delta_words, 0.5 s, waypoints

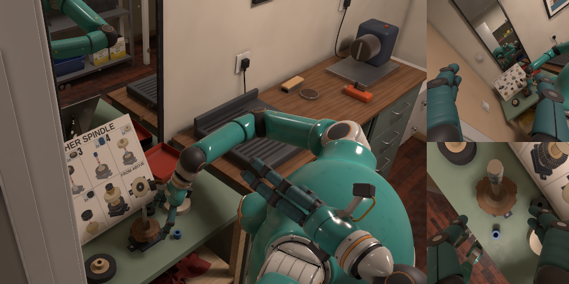R -97 1002 969, -37 93 -6, -23 -3 97, 107, tips 0 -63 146, 12 61 147, -12 61 146. L 134 469 541, -53 1 85, 68 61 41, 126, tips 0 75 145, 12 -74 147, -12 -74 147. Base. Camera 1085, 4 59 81, 100 -6 0

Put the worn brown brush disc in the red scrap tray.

R left 44 up 9 near 7 tipnear 2 cw 2 tipleft 2 open 2t500499500i500501500m500501500 L right 0 tipaway 0 B499500500
